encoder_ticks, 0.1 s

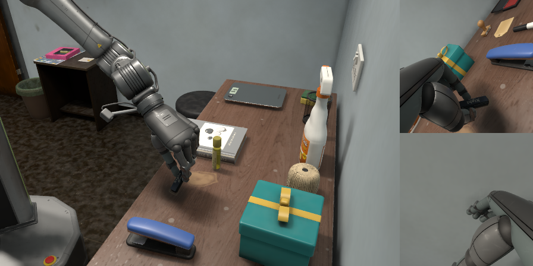R joints 12 6 121 -15 -51 102, 703 -277 309, 88 45 -14, 46 -89 3, 114, tips 18 -13 147, 25 124 148, 5 125 149, -15 125 145, -33 123 122. L joints 9 39 101 13 -69 27, 621 554 75, 10 17 -98, -94 -31 -15, 6, tips 18 -39 148, 19 -72 149, 7 -54 75, -12 -51 66, -26 -50 60. Torso joints 812. Camera 1205 331 574, -77 36 -53, 43 90 0
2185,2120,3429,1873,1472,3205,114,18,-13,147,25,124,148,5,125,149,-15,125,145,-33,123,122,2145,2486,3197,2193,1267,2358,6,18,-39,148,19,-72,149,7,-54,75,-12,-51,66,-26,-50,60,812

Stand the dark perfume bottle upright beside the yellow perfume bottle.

2185,2120,3429,1873,1473,3205,114,18,-13,147,25,124,148,5,125,149,-15,125,145,-33,123,122,2170,2451,3190,2097,1229,2250,0,20,-56,142,21,-56,143,7,-54,75,-12,-51,66,-26,-49,60,812
